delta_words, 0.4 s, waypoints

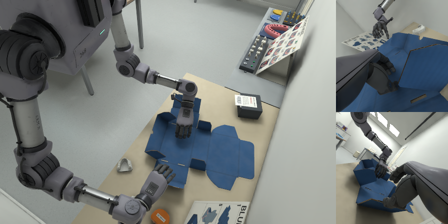R -6 840 328, 33 78 53, 40 -62 67, 54, tips 16 13 124, 24 82 125, 5 82 125, -14 82 122, -35 82 109. L 83 922 583, -7 95 -30, 19 30 93, 27, tips 14 -26 123, 22 -67 125, 5 -67 125, -13 -68 121, -33 -69 110. Base. Camera 944, 2 79 61, 100 -3 0

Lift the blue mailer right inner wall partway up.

R down 3 away 7 tipaway 1 close 7t502506501i500500500m500500500r500500500l500500500 L left 1 down 10 away 3 tipnear 1 open 24t492523501i500500500m500499500r500500500l500500500 B500500500
